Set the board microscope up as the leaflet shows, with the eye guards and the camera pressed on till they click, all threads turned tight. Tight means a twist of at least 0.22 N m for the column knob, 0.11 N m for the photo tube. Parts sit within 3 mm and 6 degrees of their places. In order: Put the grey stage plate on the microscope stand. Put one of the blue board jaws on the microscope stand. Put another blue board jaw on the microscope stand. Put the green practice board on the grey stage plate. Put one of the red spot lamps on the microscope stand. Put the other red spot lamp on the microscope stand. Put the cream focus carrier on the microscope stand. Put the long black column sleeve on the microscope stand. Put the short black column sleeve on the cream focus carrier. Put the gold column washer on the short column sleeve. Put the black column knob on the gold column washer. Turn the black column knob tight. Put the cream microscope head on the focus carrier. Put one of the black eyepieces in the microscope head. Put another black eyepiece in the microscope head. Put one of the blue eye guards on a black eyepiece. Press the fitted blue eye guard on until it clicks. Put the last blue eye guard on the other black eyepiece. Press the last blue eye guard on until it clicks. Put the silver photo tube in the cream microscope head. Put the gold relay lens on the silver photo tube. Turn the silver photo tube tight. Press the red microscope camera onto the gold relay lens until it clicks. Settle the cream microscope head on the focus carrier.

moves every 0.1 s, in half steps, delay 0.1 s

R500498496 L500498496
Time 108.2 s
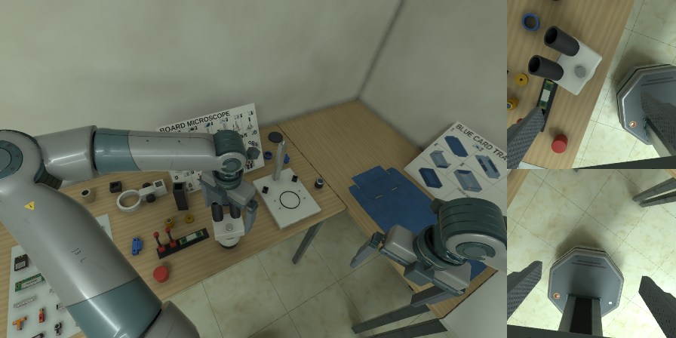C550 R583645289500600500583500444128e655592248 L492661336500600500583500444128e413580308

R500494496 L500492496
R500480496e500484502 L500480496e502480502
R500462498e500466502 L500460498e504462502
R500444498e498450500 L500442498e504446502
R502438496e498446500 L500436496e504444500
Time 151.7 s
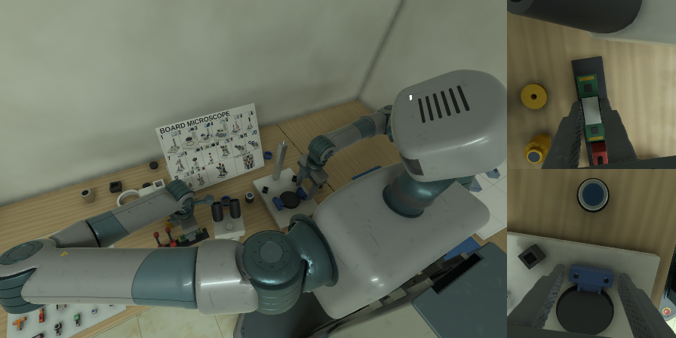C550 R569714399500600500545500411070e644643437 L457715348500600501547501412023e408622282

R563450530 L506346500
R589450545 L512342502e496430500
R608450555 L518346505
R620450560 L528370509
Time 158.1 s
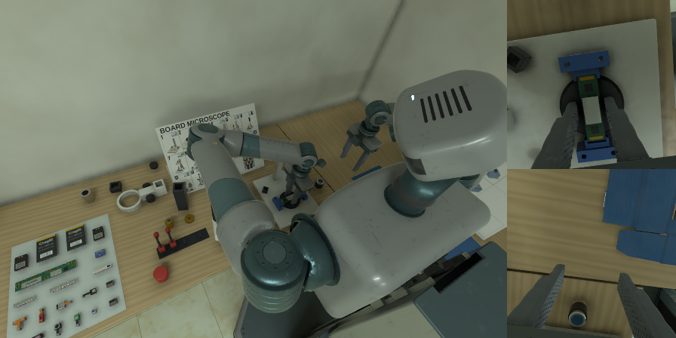C550 R617695424500600500545500411068e700617410 L554719392500600500545500411036e473632379

R492416496498532504460 L500430498500490498500
R484392496498548504500 L500404498502480498500
R470384495498556504500 L500378500502468496500
R454392493498556504500 L500364502504458496492
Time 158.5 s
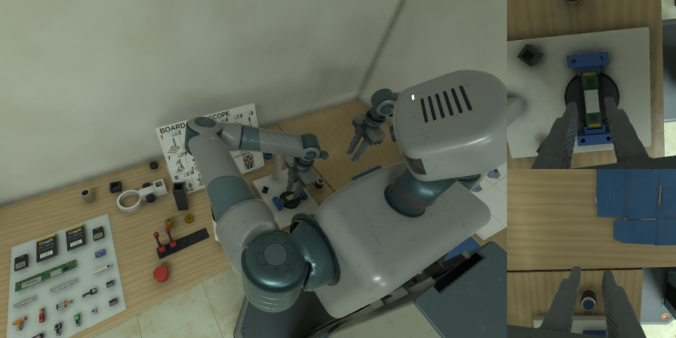C550 R615682424497600500527500404028e701615410 L554707392500600501551500414036e472627380

R438414490498550504500 L498364506504456496500e486416500
R428436490500544504500 L498374510504458496500
R432460490500530502500 L496398516502466496500
R444478492e449490544 L497422522502474496500e494466496
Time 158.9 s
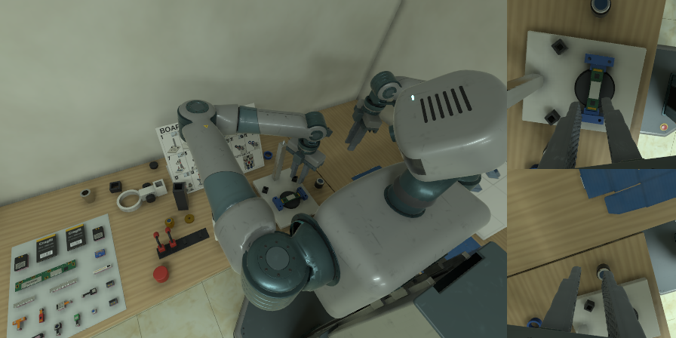C550 R605668423495600500498500400028e694612417 L554685394503600504571501429028e469613380

R466490493 L495448528e500468498
L495466528500494500500e502476500
R496498496 L497482520e500488500
Le500496500
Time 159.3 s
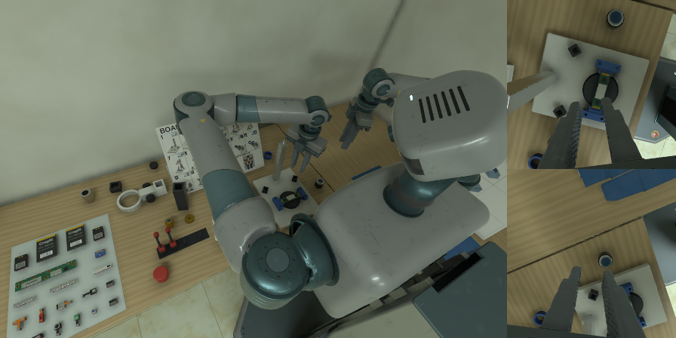C550 R599667423495600500494500400028e687611423 L554676399503600504577500436028e468606379

hold
hold
hold
hold
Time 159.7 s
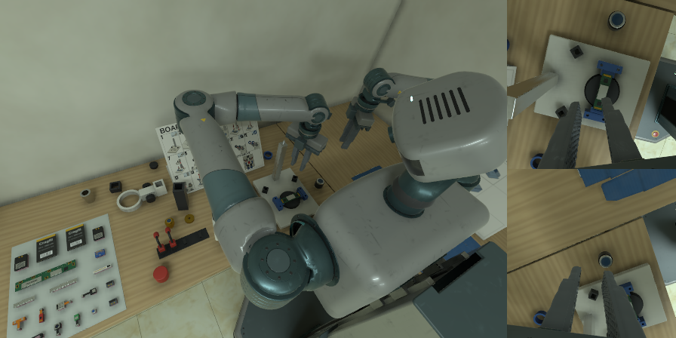C550 R599666423495600500494500400028e686611423 L553676400503600504577500436028e468605379

B500502501
B499508502
B498517504
B497526507
B497534510
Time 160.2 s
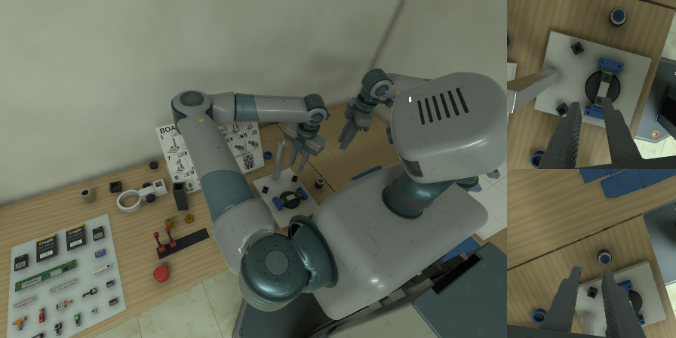C550 R597667421494600500494500400028e683611422 L551676398503600504577500436028e465605377

B496542512
B495549513
B494555515
B493560517
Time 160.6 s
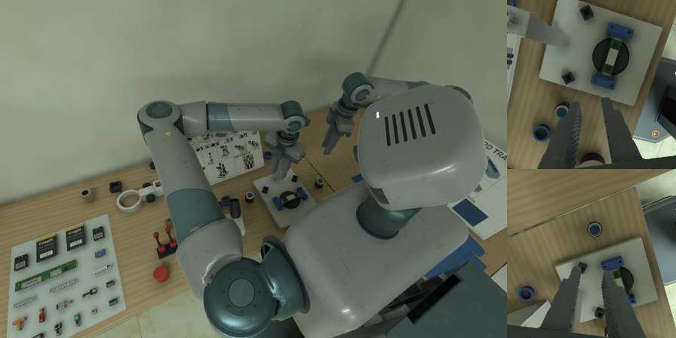C550 R574666410495600500498500400028e657611414 L529676385503600504579500439028e442605358

B492565518
B492568519
B492570520
B492570520
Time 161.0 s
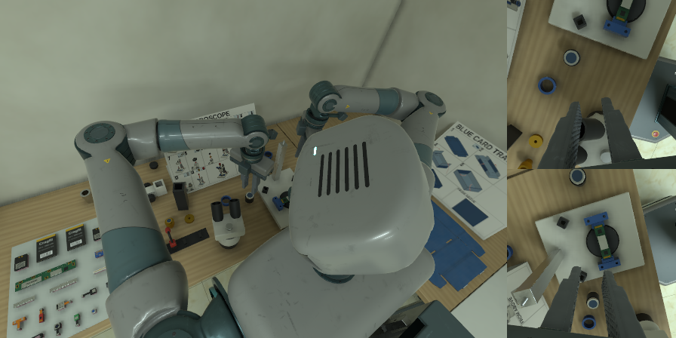C550 R548666396495600500503500400028e635611405 L505676369503600504582500443028e422605341

B492570520
B492569519
B492567519
B492563518
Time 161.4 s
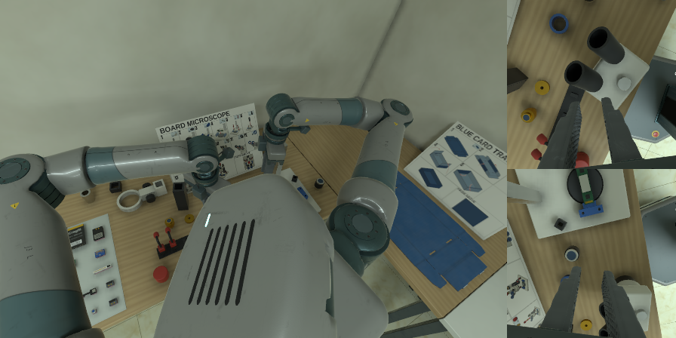C550 R517666377495600499509500400028e604611391 L475676347503600504585500448028e394605314

B493558517
B494553515
B495546513
B496539511
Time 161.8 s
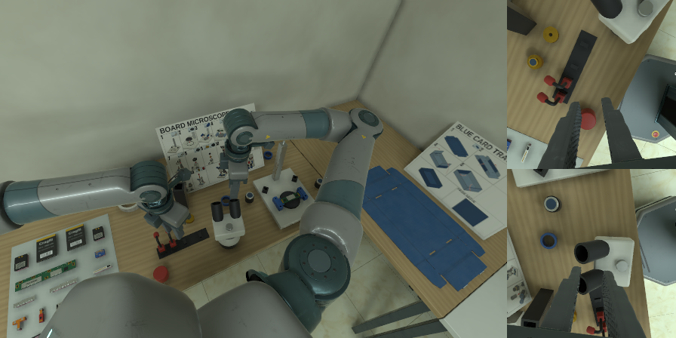C550 R490666357495600499515500401028e573611374 L449676325503600505588500453028e369605286

B497531509
B498522506
B499513503
hold
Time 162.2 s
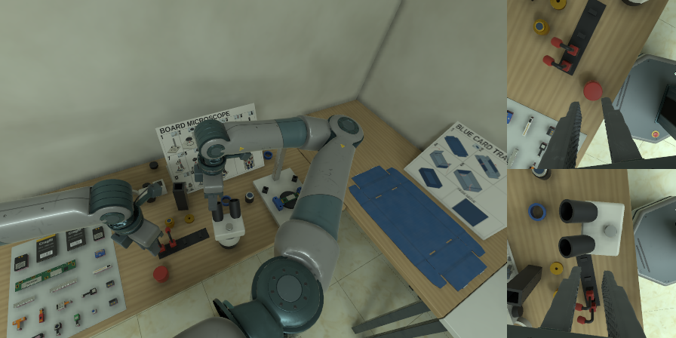C550 R478666349495600499517500401028e564611369 L439676316503600505589500455028e361605277

hold
hold
hold
hold
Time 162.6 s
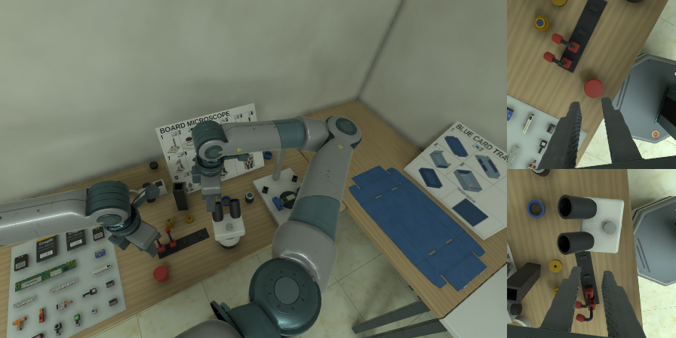C550 R478667349495600499517500401028e563611369 L439676316502600504589500455028e360605276

L496496494500500500522
R488498492500504500500 L492492490
R478502491500512502500 L481488483
R456516485500532504500 L461494463498500500500
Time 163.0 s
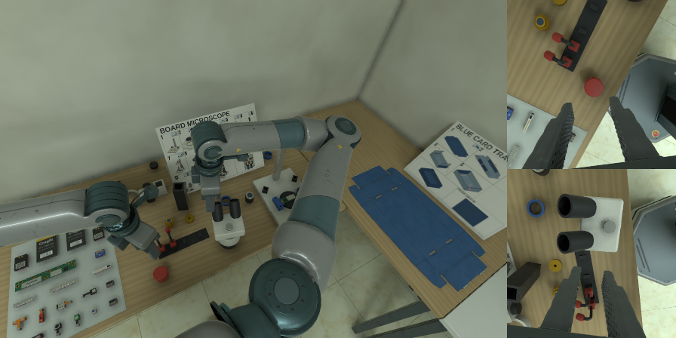C550 R477666348495600499516500401028e562611369 L438675315502600504589500455050e360605276

R435532478500554506500 L438508444498500502500
R421548474502574506500 L416524422496500502500
R417558472502584508500 L403532413494500502500
R417562474502588508500 L407528415494500502500
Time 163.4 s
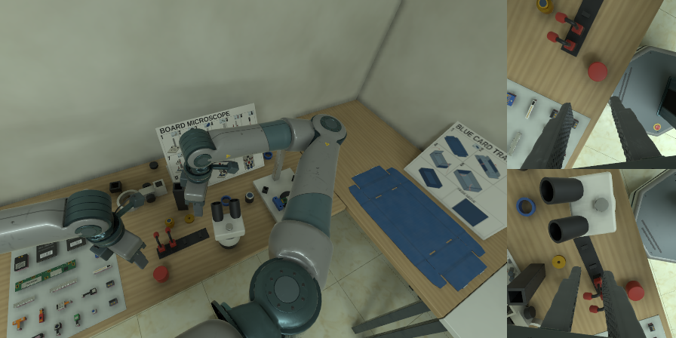C550 R466672345492600502484500401028e548615374 L427677306501600503589500455050e348607265

R419564474504590510500e399542519 L422520426494500502500
R423566476506590510500e392544515 L442510444
R425566478506588508500 L459504459
R431568478506580508500 L475500475
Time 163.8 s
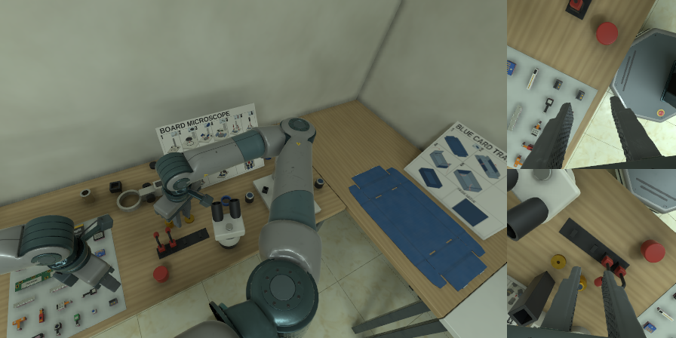C550 R454682342490599508441501419028e535621377 L415680295501600501589500455050e340609255

R439566480506570506500
R458558485504546504500
R476544491502524502500
R492526494
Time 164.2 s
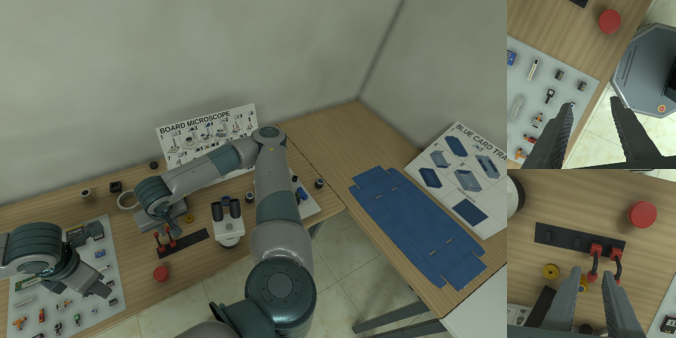C550 R443694339492599515413501450028e519630377 L412681292500600500589500455050e338609251

hold
R500502498
hold
hold
